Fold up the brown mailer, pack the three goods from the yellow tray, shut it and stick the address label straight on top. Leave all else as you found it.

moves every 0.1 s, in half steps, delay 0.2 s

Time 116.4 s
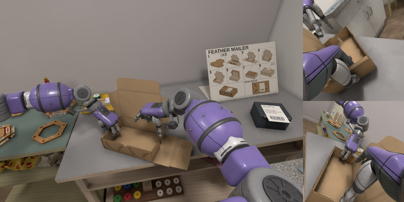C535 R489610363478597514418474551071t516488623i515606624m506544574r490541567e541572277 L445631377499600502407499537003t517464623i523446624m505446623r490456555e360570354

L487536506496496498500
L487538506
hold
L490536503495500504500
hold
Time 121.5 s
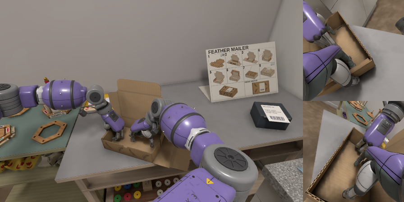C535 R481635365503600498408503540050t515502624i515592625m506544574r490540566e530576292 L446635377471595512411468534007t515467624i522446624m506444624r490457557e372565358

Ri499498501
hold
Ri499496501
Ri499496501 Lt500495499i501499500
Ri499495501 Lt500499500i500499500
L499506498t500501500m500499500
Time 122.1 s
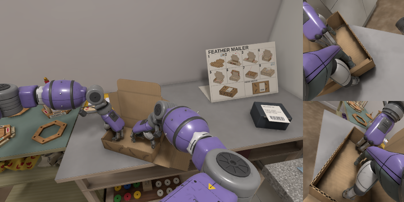C535 R482635365500600500408500539052t515502624i516594625m506544574r490540566e531577291 L446635377471595512411468534008t515467624i523445623m506444624r489457557e373565358

Ri498494501 L499504498t500501500i500498501m500498500
Rt499500501 L497502500500500500500t500502500i500497501m500497501
L498500501499500498500t500502500i500496501m500496501
Ri498494501 L498500501t501506500i501491501m500491501r500501502
Rt500505500i500495501 Lt501507500i501485501m500487501r500502504
Rt500514500i500487501m500500497r500500497 Lt500505500i502484502m500486502r500501504
Rt501525499i501475500 Li502485502m500488502r501503506
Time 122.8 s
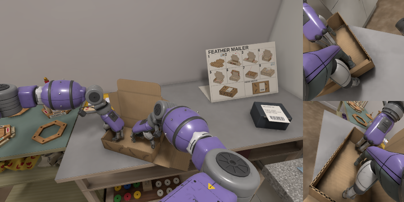C535 R481635365500600500408500539052t515502625i515593626m506544574r490540566e531577291 L445635376471595511411469534015t515471625i522442624m506440624r490457558e372565358

Rt502531497i502468498m500500497r500500497 Li502487502m500490502r501502507
Rt501521498i501474499m500500497r500500497 L501504502t500502500i502486502m500490502r501501507
Rt500501500i501484499m500500497 L501486502t500507500i501480501m500485501r500500506
Rt499473501i500510499m500500504r500500504 L503466500499500498500t500508500i501479500m500485501
Ri500513499 L501454504498500494500i500487499m500494500r499500500
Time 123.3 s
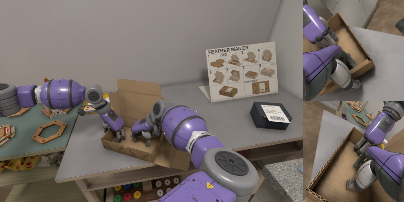C535 R481635366500600500408500539019t516529623i515583626m506544570r490540562e530577292 L445634376472595511411469534032t515477625i524431624m506428624r491460567e372565358

Rt499478500i500513499 L499468506498500494500i499505500m500504500r500500497
Rt500486499i500510499 Li499510501m500507500
Rt500497500i500509499 Li500510501m500506500r500500498
R500502503500500500500t500501500i499509499 Li500505500
hold
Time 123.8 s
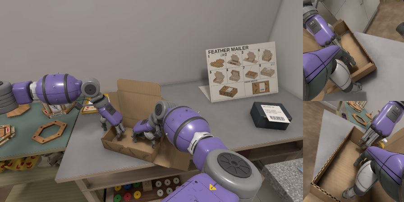C535 R482635365500600500408500540051t515500624i516590626m506544574r490540566e531577291 L446626376474596510410472534051t515484625i524417625m506419626r490460567e370562357

Rt500502500i499503499
Ri500495500
Ri500494501
Rt500503500 L500500500
R500508497498500497500i500497501 L498492501498500497500
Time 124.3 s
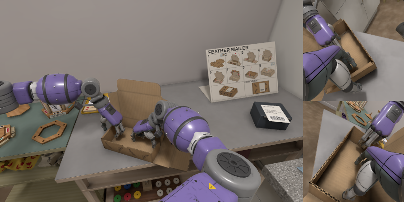C535 R482635366500600500408500540055t515500624i515596625m506544574r490540566e531577291 L445627377474596510410472534047t515485625i524423625m506422626r490460567e369562358

R500518497496500495500t500501500 L497482502497500493500
R502520496498500494500t500499500i501497500 L495468507496498488500
R502522496i501496500 L492458509493500485500
R502522496496500495500 L484458512493500485500
L477466513494500489500
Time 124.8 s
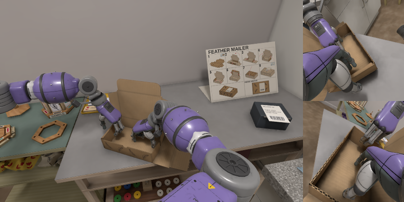C535 R482635366501600500408501540051t515503624i514594625m506544574r490540566e531577291 L445623377479597508409477535047t515485625i524423625m506422626r490460567e367562357

Ri502495501 L480480511498500494500
hold
Ri502495502
L501502502
Rt500501501i502494502
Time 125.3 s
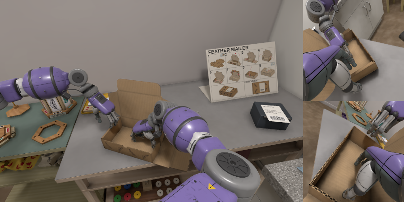C535 R482635366501600501408500540052t515501624i514593624m506544574r490540566e531578291 L441615379487599505407486535047t515485625i524423625m506422626r490460567e361561356

Rt500501500 L491504505
L483508508
Ri502494501 L483518508
L492526506
Ri502493500 L495528504
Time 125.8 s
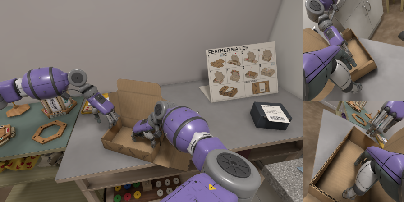C535 R482635366500600501408500540051t515502624i515593626m506544574r490540566e531578291 L440616380487599505408486535047t515485625i524423625m506422626r490460567e360561355

L497528502e500504500
Rt500499500 L494534505m500498501
L491542505i500498501
L489542506i500497501m500496502
Ri502492501 Lm500495503
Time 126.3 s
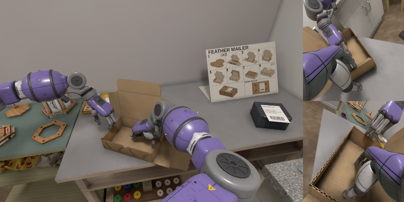C535 R482635366501600501408500540051t515502624i514593625m506544574r490540566e531578291 L439619380490599505407488536045t515485625i524424624m506425624r490460567e359562355

Ri503491502 Li500496502
Li500496502m500494504
Li500495502
Lm500493504
R503518498i503491501 L491538505m500492504
R502488496i504490501 L493522503i500494501
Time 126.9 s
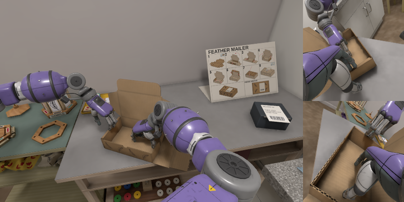C535 R482635365501600501408500540052t515502624i514593625m506544574r490540566e531578291 L439619380491600505407490536045t515484625i524424625m506425624r490460567e358563355

R500450497 L495502504m500491504
R497412502i501496500e509450508 L500482503
R496396501i498506499e509444508 L506466498i500498500
R517412492i498508499e515456493 L534470488500498500500i500503499m500500499
R543428481498500501500i498506499e524466473 L567490475498498494500m500505498
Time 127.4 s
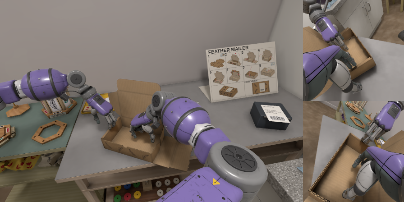C535 R482624365503600499408503540047t515502624i517584626m506544574r490540566e532573291 L439617380488599505407487535052t515484625i524419626m506417628r490460567e359562355

R567454472502500509500 L586508470497498493500i500503499m500505498
R579470468507500515500 L590512469495496491500m500504499
R585486463509500521500 L583526472497496490500e555518507
R585490463509500524500 L570544475498498491500e542522502
R587494461510500525500 L546568484498498494500
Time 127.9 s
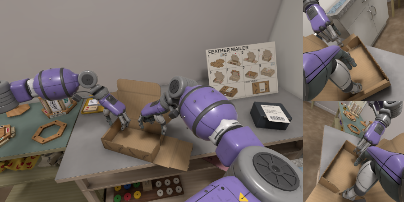C535 R495609359496600502408496540051t515501624i515591625m506544574r490540566e539566283 L457616374493600502406493533048t515485625i524423625m506422626r490460567e369562357

R584494464510498522500 L522584492
R560496473508500517500 L502578499
L491554502
R503500498 L485538507
R498502501 L487534506
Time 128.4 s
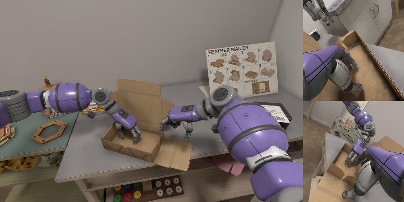C535 R513607351478597510411475538051t515501624i515591625m506544574r490540566e545570268 L465633371497600501406497533047t515485625i524423625m506422626r490460567e377571357

L488528504
hold
Li500500501
hold
Rt500501500i500498499 Lm499501501
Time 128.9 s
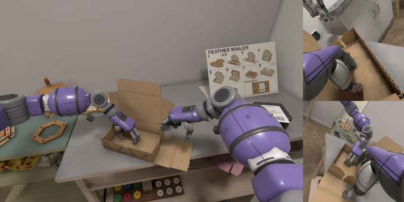C535 R513607351478597510411476538051t515501624i515591625m506544574r490540566e545570267 L464635372499600501405499533047t515484624i524422625m507422625r490460567e375574356

R509514498500496503500t500506495i500491489
R521532491501494504500t501512488i501487483
R527544486501492507500t501512483 Li500501501
R529546485502492509500t500508495i500498500m500500499r500500499e498514494 Lm499502501
R527544486503492507500t499499498i500501499m500499500r500499500
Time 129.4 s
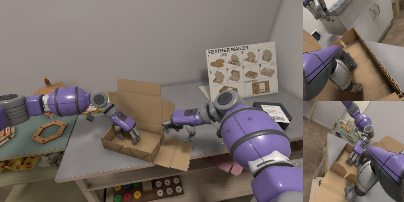C535 R516611349476596510410474536034t516512616i516579611m506544574r490540566e545571267 L464635372500600500405500533047t515484624i524422625m507421625r490460567e375574356

R529546485502492506500t499501499i500498498m500499500r500499500
R524548486502492506500t500509496i502490495m500500498r500500498 Li499501500
R520550489501494507500t501517495i502485495m500500497r500500497
R513550494502496506500t501499497i500503499m500501501r500500501
R509554498502498506500i499509501m500500502r500500502
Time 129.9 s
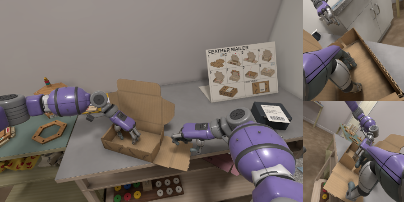C535 R522622345468594510410467529022t516520609i517572607m506543573r490540565e543576267 L464635372500600500405500533047t515484624i524422626m506422625r490460567e375574356

R506556501502500506500t500490500
R501554502501500507500
R500552503
R498548504e487514516
R498532504 Li499502500
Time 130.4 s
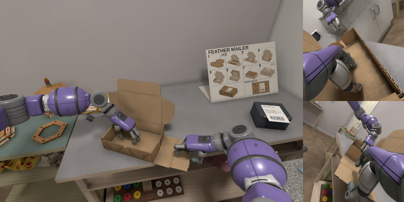C535 R523636344462592511412461527029t516516607i516578608m506543574r490540566e540583270 L464635372500600500406500533047t515484624i524422625m506422625r490460567e375574356

R500514503
Lm500501500
hold
Li500502500
R494502505
R485502510501500502500
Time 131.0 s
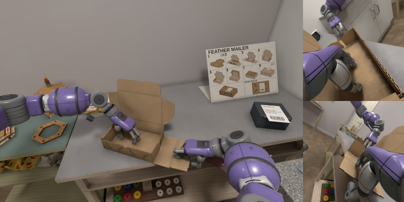C535 R523641344463592511412461527030t516516607i516578608m506543574r490540566e538585272 L464635372500600500406500533047t515484624i524422625m506422625r490460567e375574356

R478500510 Lm500502501
R478498510500500503500
R483482508501500507500
R488462507504500512500 Li499502501
R489448509504500515500
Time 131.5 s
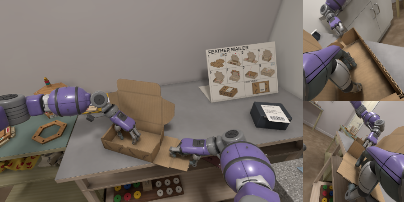C535 R519640346461591512413459527030t516516607i516578608m506543574r490540566e538586272 L464635372500600500405500533047t515484624i524422625m506422625r490460567e375574356

R484444512504500515500
R480446516504502515500
R477450519504502512500t499501499e506488498 L491528502
R473452521504502512500e506488501 Li499502500
R472452525504504512500
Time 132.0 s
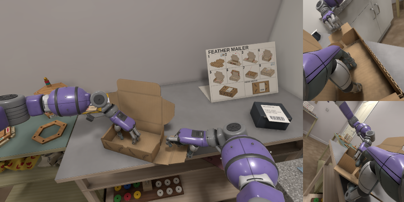C535 R514627348451586516418448526030t517515607i516578608m506543574r490540566e539584271 L464635372500600500405500533047t515484625i524422626m506422625r490460567e375574356

R470458527502504512500 Lt500499500
R468462528502504509500 Lm501501501
R463468530502504506500 Li499501500
R457472532t499501500
R452480533501504502500
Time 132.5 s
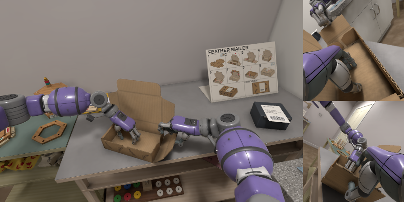C535 R506615354444580520424441527029t516516607i516578608m506543574r490540566e540583272 L464635372500600500405500533047t515485625i524423626m506423625r490460567e375574356

R449484533t499500500e494496518 Lm500500501
R450494530500502500500t499500500e492498519
R447502530e489502522
R446510525 Lt500499499
R446504525
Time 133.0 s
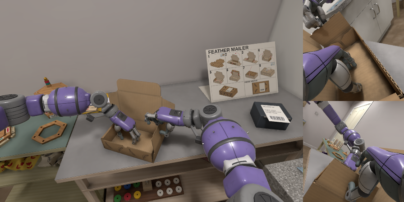C535 R493611362444580521425440528029t515516607i516578608m506543574r490540566e538582276 L464635372500600501405500533047t515484625i524422625m506422625r490460567e375574356

R467474516
R502438503
R540434486499502498500 Lt500501501
R564458474498502494500e526464472 L491526502502500509500m501500501
R581488466495500491500t501500500e523472468
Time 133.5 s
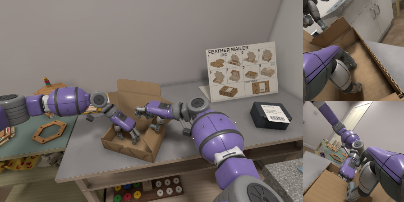C535 R487603365444580521425440528029t515516607i516578608m506543574r490540566e537581279 L464635372500600500405500533046t515483624i524422625m506422625r490460567e375574356

R587506464495500491500e519480467 Li498501500
R587518461494500489500e516486469
R588518460496500488500e515486470
R588518460496498488500e511486476 Lm500500501
R587518461494498489500e507488484
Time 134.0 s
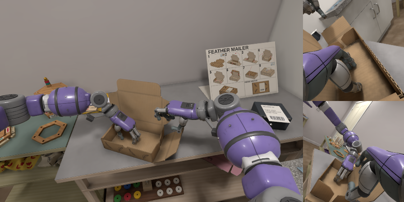C535 R508602355451585519421447531029t516516607i516578608m506543574r490540566e542575271 L464635372500600501405500533046t515483624i523422625m507422625r490460567e375574356

R587518464494500489500e506486485 Lt499502500i500501501
R590518462496500488500
R588518460496500488500
R585518463494500489500 L491528502
R558512477497500493500 Lt500499500
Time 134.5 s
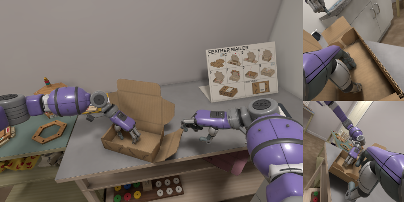C535 R531606344459590516416456532029t516516607i516578608m506543574r490540566e545572266 L464635372500600501405500533047t515485624i523422625m507422625r490460567e375574356

hold
R504504502 Li501501501
hold
R500502503 Li501501500
Rt501499502i500502504m500500502
Rt502493511i501510513m499502518
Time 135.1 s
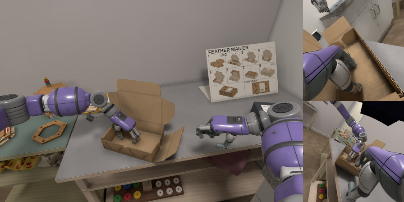C535 R541608340463592515414461532029t516516607i516578608m506543574r490540566e545571266 L464635372500600500405500532047t515484624i523422626m507422626r490460567e375574356

Rt501484516i502520516m499521540
Rt496476512i504520511m500545544 Lm499500501
Rt500480505i505513504m501554531
Rt499488500i505506500m501542510
Ri504503500m501522501
